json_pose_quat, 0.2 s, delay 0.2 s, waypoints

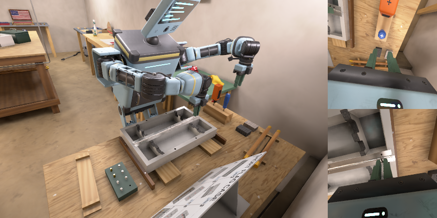R 373 130 110, -1 1 -100, -1 100 1, 8. L 436 377 273, 0 -1 -100, -1 100 -1, 28. Base. Camera 887 -519 643, -66 52 -54, 59 81 6
{"right": {"position": [0.373, 0.130, 0.110], "rotation": [0.003, 0.003, -1.000, -0.005], "gripper": 0.008}, "left": {"position": [0.436, 0.377, 0.273], "rotation": [0.001, -0.004, 1.000, -0.006], "gripper": 0.028}, "base": [0.000, 0.000, 0.000]}

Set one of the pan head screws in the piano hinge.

{"right": {"position": [0.373, 0.130, 0.119], "rotation": [-0.001, -0.001, -1.000, -0.003], "gripper": 0.000}}
